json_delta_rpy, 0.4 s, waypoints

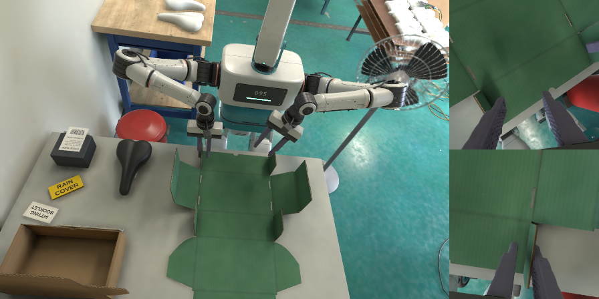R 325 -198 850, 14 4 -99, 0 -100 -4, 20. L 321 37 926, 8 -32 -95, -36 -89 27, 57. Base. Camera 952 -206 1781, -58 8 -81, -3 99 12

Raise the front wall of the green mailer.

{"right": {"position": {"x": 0.7, "y": -2.9, "z": -5.0}, "rotation": {"roll": -2.1, "pitch": -1.2, "yaw": -0.1}, "grip": 0.15}, "left": {"position": {"x": -2.0, "y": -61.8, "z": -10.5}, "rotation": {"roll": 11.3, "pitch": -18.3, "yaw": -38.5}, "grip": 0.47}}
